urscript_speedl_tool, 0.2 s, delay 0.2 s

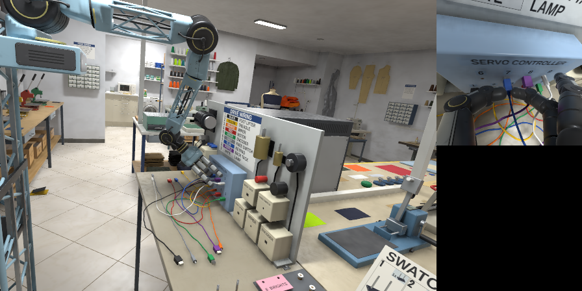R 9 432 1150, 75 66 6, 24 -18 -96, 6, tips 0 -17 157, 30 98 175, 0 13 163, -30 95 177. Base. Camera 565, 3 24 97, 99 -11 0

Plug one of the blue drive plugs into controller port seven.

speedl(in_tool([0.015, 0.001, 0.011, 0.00, 0.00, 0.00]), a=5)
rq_move(255)
set_thumb([0.000, 0.000, 0.000])
set_index([0.000, 0.000, 0.000])
set_middle([0.000, 0.000, 0.000])
set_ring([0.000, 0.000, 0.000])
set_base([0.000, 0.000, 0.00])
